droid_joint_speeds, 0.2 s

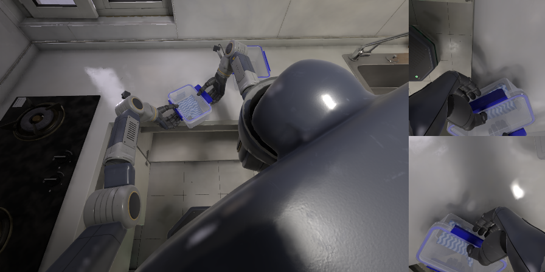R joints 63 47 -34 51 -128 100 -106, 468 -443 852, 29 87 -40, -11 -39 -92, 29, tips 17 27 124, 21 70 125, 4 70 125, -13 71 121, -27 73 109. L joints -42 55 6 27 27 -63 117, 494 -302 847, -5 -95 -30, -2 -30 95, 34, tips 14 -21 125, 21 -70 125, 4 -71 125, -13 -71 121, -27 -73 110. Torso joints 609. Camera 77 -50 1453, 34 -36 -87, -72 -69 0

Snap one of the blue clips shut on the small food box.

[0.05, -0.12, -0.01, 0.20, -0.03, 0.01, 0.15, 0.86, -0.006, -0.007, 0.001, 0.000, 0.000, 0.000, 0.000, 0.000, 0.000, 0.000, 0.000, 0.000, 0.000, 0.000, 0.000, 0.06, 0.03, 0.00, -0.04, 0.02, -0.09, -0.10, 0.80, 0.000, 0.000, 0.000, 0.000, 0.000, 0.000, 0.000, 0.000, 0.000, 0.000, 0.000, 0.000, 0.000, 0.000, 0.000, 0.000]
